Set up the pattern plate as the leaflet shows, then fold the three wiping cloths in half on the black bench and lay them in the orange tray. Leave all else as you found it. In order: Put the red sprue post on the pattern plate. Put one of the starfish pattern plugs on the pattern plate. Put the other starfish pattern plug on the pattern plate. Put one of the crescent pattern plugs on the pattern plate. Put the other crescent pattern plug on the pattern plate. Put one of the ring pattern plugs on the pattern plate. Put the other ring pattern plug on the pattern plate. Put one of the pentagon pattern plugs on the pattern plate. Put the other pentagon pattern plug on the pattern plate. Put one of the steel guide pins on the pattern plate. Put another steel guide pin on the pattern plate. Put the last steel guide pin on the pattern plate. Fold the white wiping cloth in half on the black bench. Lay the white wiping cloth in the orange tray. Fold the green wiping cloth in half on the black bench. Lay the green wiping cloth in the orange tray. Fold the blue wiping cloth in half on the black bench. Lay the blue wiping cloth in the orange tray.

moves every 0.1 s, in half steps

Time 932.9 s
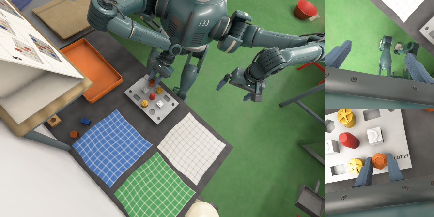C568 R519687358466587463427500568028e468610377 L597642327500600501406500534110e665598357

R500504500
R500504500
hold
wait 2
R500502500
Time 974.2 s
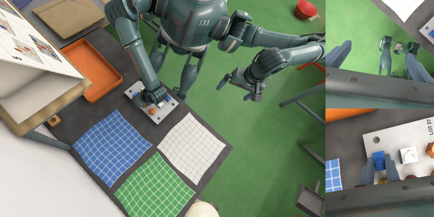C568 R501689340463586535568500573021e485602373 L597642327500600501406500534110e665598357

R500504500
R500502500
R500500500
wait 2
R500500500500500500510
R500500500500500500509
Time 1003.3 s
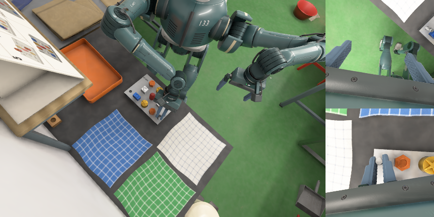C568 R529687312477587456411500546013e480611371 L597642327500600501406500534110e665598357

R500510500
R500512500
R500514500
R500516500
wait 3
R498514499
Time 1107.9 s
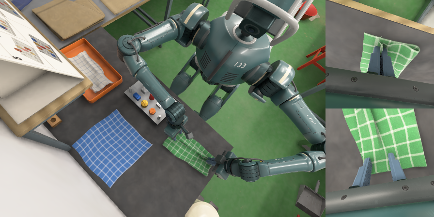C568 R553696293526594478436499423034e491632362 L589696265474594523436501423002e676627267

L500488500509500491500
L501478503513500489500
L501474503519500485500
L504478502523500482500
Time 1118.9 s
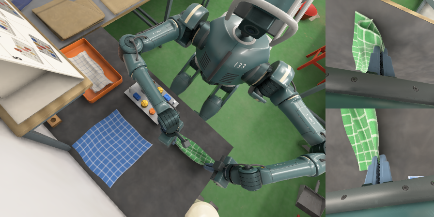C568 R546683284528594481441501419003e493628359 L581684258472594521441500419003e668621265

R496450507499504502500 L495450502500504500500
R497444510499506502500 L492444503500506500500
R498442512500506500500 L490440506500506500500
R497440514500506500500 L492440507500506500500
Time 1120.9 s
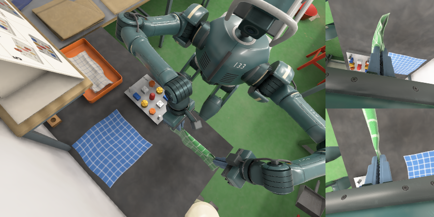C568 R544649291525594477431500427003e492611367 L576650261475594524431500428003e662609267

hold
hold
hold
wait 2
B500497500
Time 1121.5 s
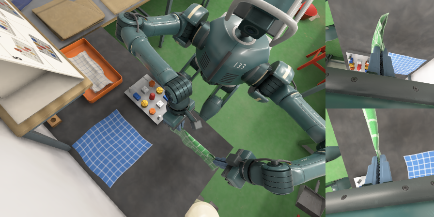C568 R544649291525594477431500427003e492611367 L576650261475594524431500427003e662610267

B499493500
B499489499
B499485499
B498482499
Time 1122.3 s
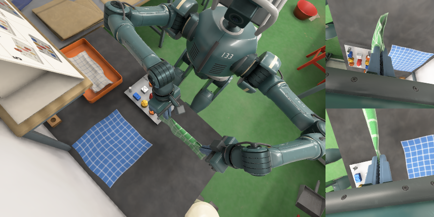C568 R531649303525594477431500428003e480611378 L562650273475594524431500428003e650610277

B497467498
B497465498
B497464498
B496464498
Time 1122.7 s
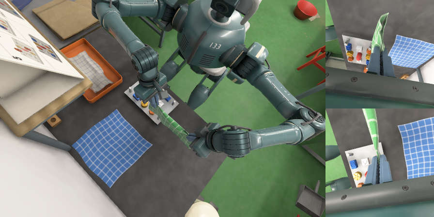C568 R519649314525594477431500428003e469611389 L550650284475594525430500428003e638610287

B496463498
B497463499
B497463499
B497464498
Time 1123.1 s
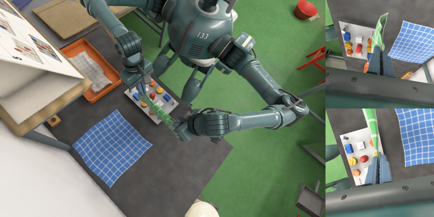C568 R506649326525594476430500428003e457611401 L538650296475594525430500429003e626610298

B497466498
B497468498
B497469499
B497472499
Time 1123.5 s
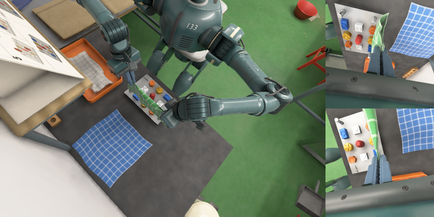C568 R496649336524594476430500429003e446611412 L527650306475594525430500429003e614610308

B498475499
B498478499
B498481499
B499485499
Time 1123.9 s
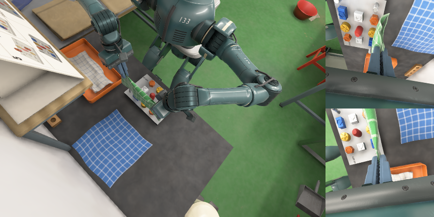C568 R489649343524594476430500429003e439611420 L519650313475594525429500429003e607610315

B499490499
B499494500
hold
hold
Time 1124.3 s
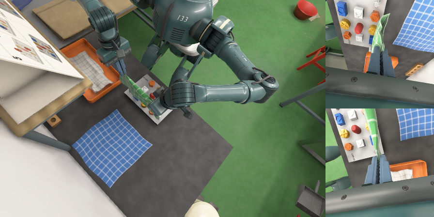C568 R487649345524594476430500429003e437611422 L518650314475594525429500429003e604610317

hold
hold
hold
hold
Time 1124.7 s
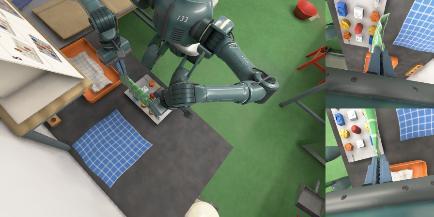C568 R487649345524594476430500429003e437611422 L518650314475594525429500429003e604610317

L500500500
hold
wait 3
R491500509 L491500509
R478500520499500502500 L477500518499500502500
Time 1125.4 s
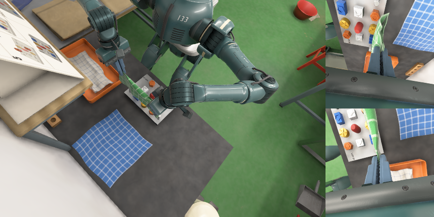C568 R486649346524594476430500429003e436612423 L516650315475594525429500429003e604609317

R459502535496500503500 L458502534496500503500
R444502548496500503500 L444502548495500504500
R435502556498500504500 L436502555495500504500
R434504558497502505500 L433502556495502504500e446478504
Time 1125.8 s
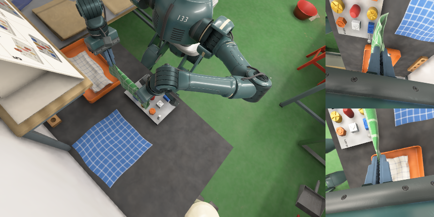C568 R473650357522594473430496429003e429614435 L504650326473594522429496429003e596607317

R431504559495502504500 L430502556495502504500e443476506
R431502559495500504500 L430500556495500504500e442480508
R431504559497500505500 L432502557495500504500e441482510
R433504560497500505500 L432502557495500506500e439482514
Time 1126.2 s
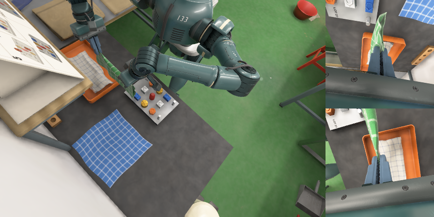C568 R458650370518594470429491430003e424618453 L489651339470593519429491430003e582602319

R434504558497500505500 L431502555495500506500e437484517
R432504553497502505500 L431502550495500506500e436488519
R433508542495502506500 L432506539495500506500e438490520
R436512532494500508500 L435510530495500506500
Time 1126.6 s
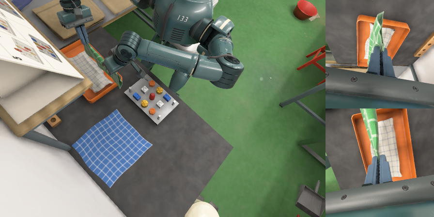C568 R443652380514593466429485431003e423622469 L474652350466593515429486431003e568599323

R439516523494500508500 L439516518494500508500
R442518513494500508500 L441518510491500509500
R444518505493500510500 L443518502491500509500
R445520501493502510500 L445520497491500509500
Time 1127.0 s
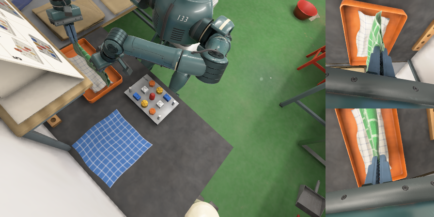C568 R431656383508592461431477431003e424625476 L461656352460591510430477432003e557600327

R446522499491502509500 L446520495491500509500
R445522498491500509500 L449520494491498509500
R447520498494500508500 L451520495492498507500
R452518498494500508500 L454520494492500507500
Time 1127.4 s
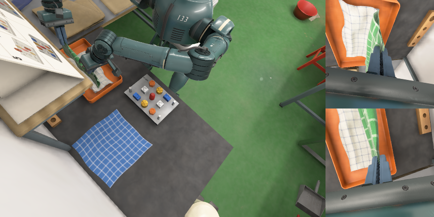C568 R419660382503590456432469433003e424628479 L450661352455589505432469433003e548603330

R464514500495500506500 L464514495495500506500
R477508502495500504500 L479508496495500504500
L491504495
R497500501
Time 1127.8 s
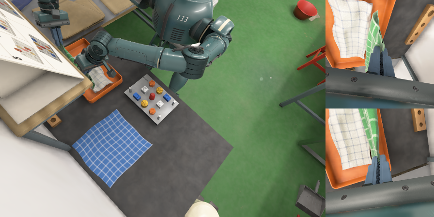C568 R415662382501588453433466434003e424630481 L445663351453588503433466434003e544605332

hold
R500500500
hold
hold
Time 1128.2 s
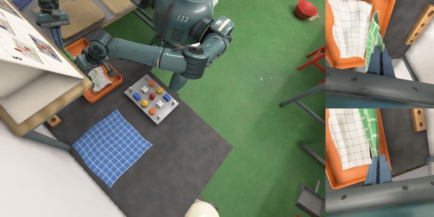C568 R415662382501588453433466434003e424630481 L445663351453588503433466434003e544605332

hold
hold
hold
hold
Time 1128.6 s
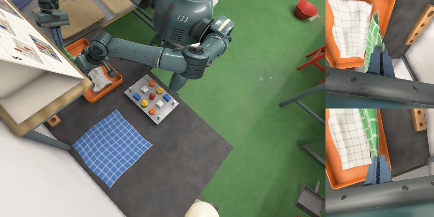C568 R415662382501588453433466434003e424630481 L445663351453588503433466434003e544605332

hold
hold
hold
hold
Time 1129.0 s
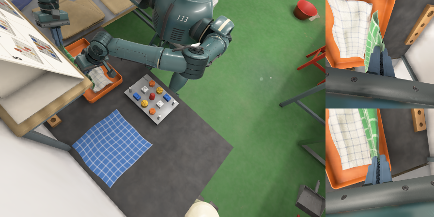C568 R415662382501588453433466434003e424630481 L445663351453588503433466434003e544605332

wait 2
R499504502 L502504501
R501510503 L504510502
R504520505 L505520503
R507528508 L508528506
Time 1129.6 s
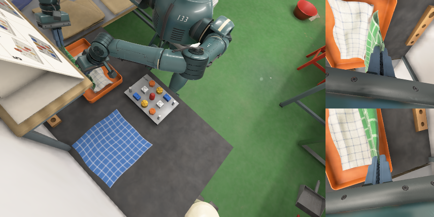C568 R416664382501588453433466434003e425630481 L446665352453588503433466434003e544606332

R508532511 L511532510e503500499
R511532513503500499500e505502516 L512532511501500498500e503500499
R512532515 L514530512502500496500
R514530516503502499500 L516532513502500496500
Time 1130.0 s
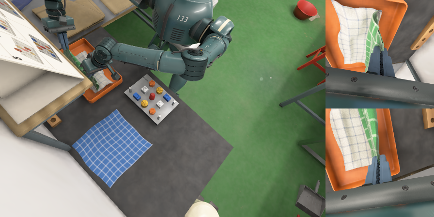C568 R418672385502589454433467433003e425631485 L449672354454589504433467434003e545606331

R516530517504502497500 L515532514502500496500
R514530516504500497500 L517530515504500497500
R514532516502500496500 L516530517
R516532517502500496500 L515530514502500496500
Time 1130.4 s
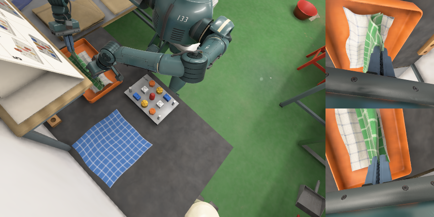C568 R422678388503590456432470433003e426633488 L452679358455589506432470433003e545608330

R514528516504500497500 L515530514503500495500
R514526516505500496500 L515528514
R513524514505500496500 L515526514505500496500
R513524514505500496500 L513522514505500494500
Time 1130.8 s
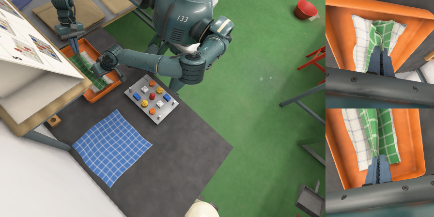C568 R425684392506591458431474432003e427635490 L455685361458590508431474432003e544610330

R511522513507500495500 L512522511505500494500
R511520513507500495500 L512522511505500494500
R510520512505500494500 L512518511505500494500
R510518512505500496500 L512516511505500496500
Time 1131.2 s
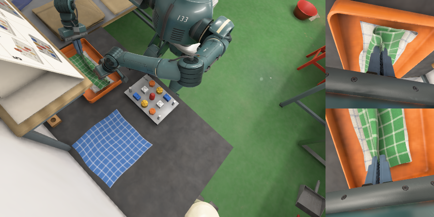C568 R428689394510592462430480431003e427635490 L458690364462592512430480431003e544613329

R507512508504500497500 L507514508504500497500
R504506505504500497500 L505508503502500496500
R501504503 L502502501
hold
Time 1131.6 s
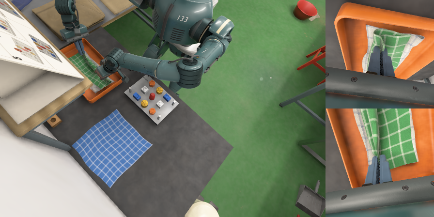C568 R429691396512593465430483431003e427636490 L459691365464592514430483431003e544614329

hold
hold
R501498503 L502500501
R503498504501500498500 L505500503501500498500
R504498505504500497500 L506500505504500497500
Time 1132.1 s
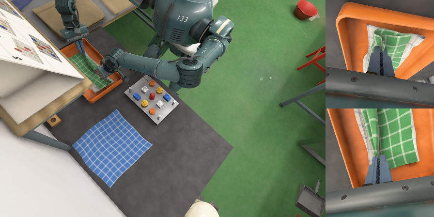C568 R429691396513593465430483431003e427636490 L459691365464592514430483431003e544614329

R505500507505500496500 L508498506505500496500
R507498508505500496500 L510498507505500496500
R509498509505500496500 L511498510505500496500
R506498505504500497500 L508500506503500495500
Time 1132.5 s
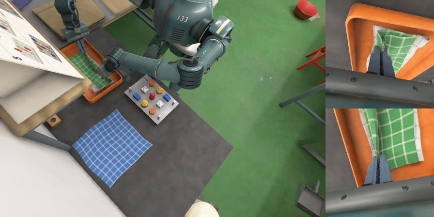C568 R431691398516593468429488430003e427636490 L461691367467593517429488430003e544614328

R503500504504500497500 L505500503502500496500
R501500503 L502500501
hold
hold
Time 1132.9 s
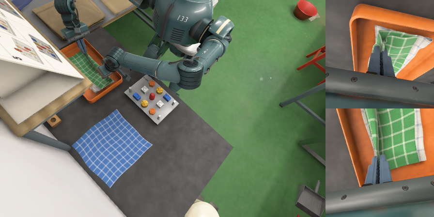C568 R431691398517594469429490430003e427636490 L462691368468593518429490430003e544615328

R501500503500500500510 L502500501500500500510
R501500503500500500513 L504500502500500500512
R504500502
R504500502500500500506 L501500503500500500507
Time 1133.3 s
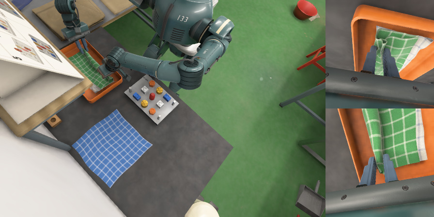C568 R432691399517594469429490430020e428636491 L462691368468593518429490430019e545614328

R504500502 L503500504
R504500502500500500506 L503500504500500500506
L501500503
R502500501 L501500503
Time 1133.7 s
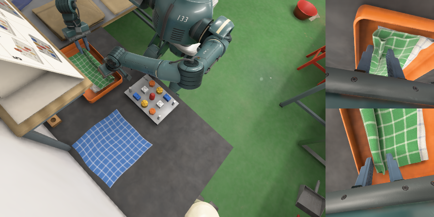C568 R432691399517594469429490430028e428636491 L463691369468593518429490430028e545614328

hold
R502500501
hold
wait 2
R500494500 L500494500501500498500
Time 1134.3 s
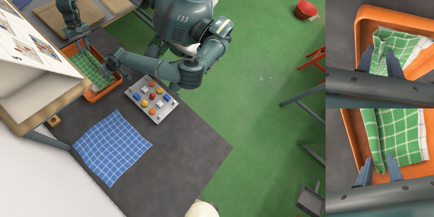C568 R432690399517594469429490430028e428636491 L463691369469593518429490430028e545614328

R500488500501500498500 L502488501
R500478500502500496500 L500478500504500497500
R499470497505500496495 L499470497505500496495
R493472492505500494500 L493472492505500494500
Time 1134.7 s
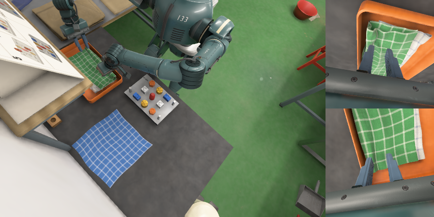C568 R432685399519594471429493430023e427635490 L463686368471593521429493430023e545613328

R485480486505500494500 L486480488507500495496
R480494483505500494497 L481496484507500495500
R481506481505500494500 L481506481505500494495
R486520488504500497495e496496478 L487518486
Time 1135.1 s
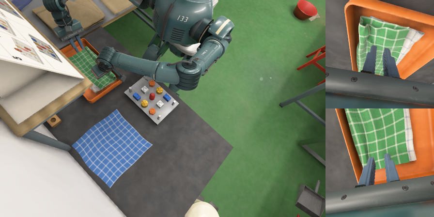C568 R428685395524594475429500430016e425634484 L459685365475594525429500430014e543617328

R494528495 L494528495501500498495
R500528500500500500495 L500530500e495508502
R506528505 L504528505
R511520513 L512520511
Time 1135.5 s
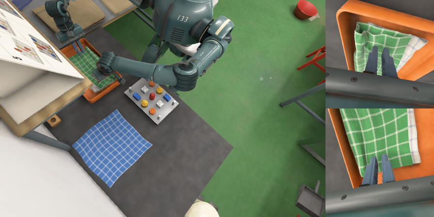C568 R429691396524594476429500430010e425635483 L459691365476594525429500430009e542619329

R517510515 L517510515
R519504516 L519504516
R518504518 L519504516
R517506515 L517504515
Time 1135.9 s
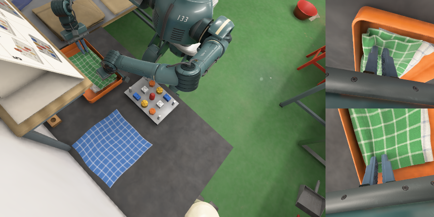C568 R432692399524594475429500430010e426635487 L463693369476594525429500430009e543618328

R516506513 L515504514
R511506513 L511506513
R511506510 L511508510
R508506506 L508506506
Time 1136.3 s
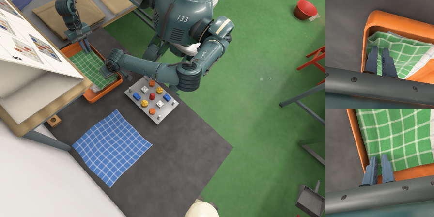C568 R435693402524594475429500430010e427636490 L466694371476594525429500430009e544617328

R504504505 L504504505
hold
R500500500500500500497
R500500500
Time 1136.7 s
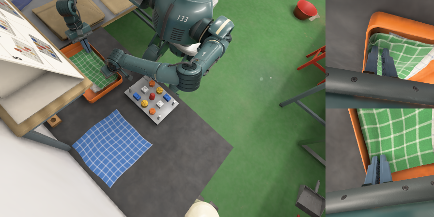C568 R435694402524594475429500430004e427636490 L466694372476594525429500430009e544617327

R500500500500500500505
hold
hold
R500494500 L500494500
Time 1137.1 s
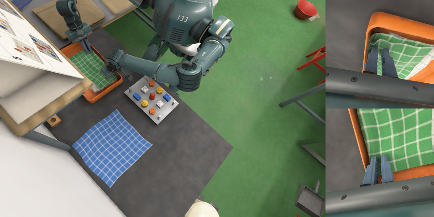C568 R435694402524594475429500430008e428636491 L466694372476594525429500430009e544617327

R498486499 L500486500
R499474497 L499474497
R499464497500500500507 L497464496500500500505
R499458493 L500456491
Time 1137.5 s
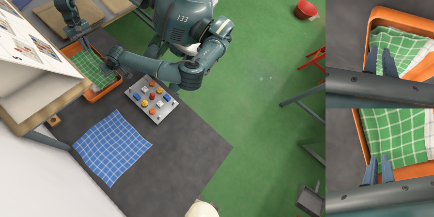C568 R435687402524594475429500430014e427635490 L466688371476594525429500430014e545615327

R502454488500500500516 L504454484500500500513
R506452480 L510454472
R507452472500502500500 L516454461500502500500
R512458468 L520458456
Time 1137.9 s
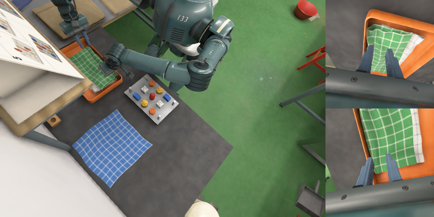C568 R436677397523594475428500431025e426633486 L469678364476594525428500430025e551611325

R514462469500502500515 L519462458500502500515
R509472478 L514472469
R505484487 L508484480
R501494494 L505492491
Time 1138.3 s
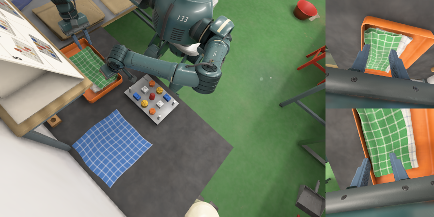C568 R438672392523594475428500431040e424631481 L471672358476594525428500431040e556610323

R501498498
hold
R500500500
hold
B500502500
B501506500
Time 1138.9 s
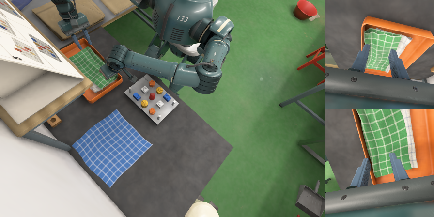C568 R438672392523594475428500431040e425631480 L471672358476594525428500431040e557610323

B501511501
B502515501
B502519501
B503523501
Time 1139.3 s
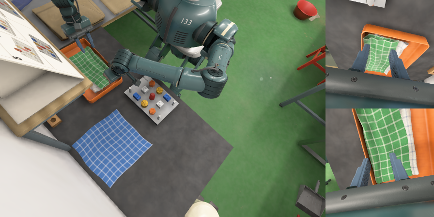C568 R443672387523594475428500431040e429631475 L476672353476594525428500431040e561610318

B503527501
B503529502
B504531502
B504534502
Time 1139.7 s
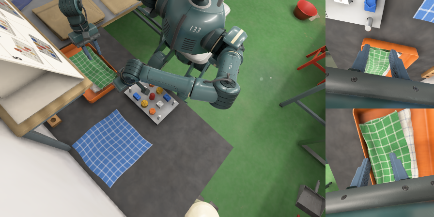C568 R452672378523594475428500430040e438631466 L486672343476594525428500430040e571610309

B504536501
B504536502
B504536502
B504536502
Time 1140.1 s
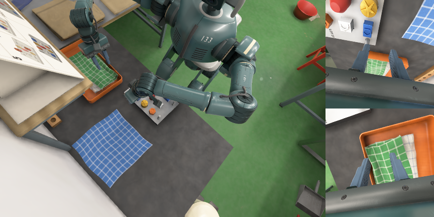C568 R464672365524594475429500430040e449631453 L497672331476594525429500430040e583610297

B504536502
B504535502
B504533501
B504531501
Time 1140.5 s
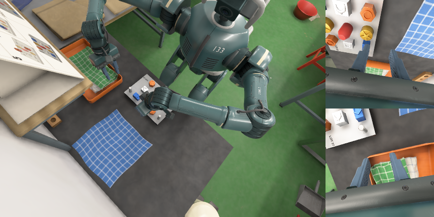C568 R475672354524594476429500430040e460631442 L509672320476594525429500430040e595610286

B503528502
B503525502
B503522501
B502518501
